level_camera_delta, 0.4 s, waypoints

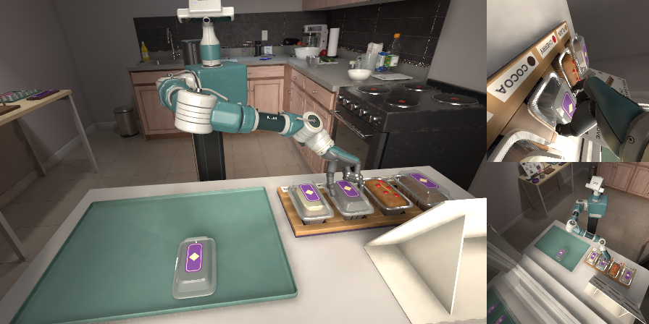R 289 443 601, 6 83 -55, 99 -1 10, 47, tips 13 4 124, 15 89 125, 6 45 64, -10 43 57, -21 41 53. Base. Camera 516, -2 49 87, 100 4 0

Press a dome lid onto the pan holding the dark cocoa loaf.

R501501501500500500502t499498500i500502500m500500500r500500500l501499501 B500500500
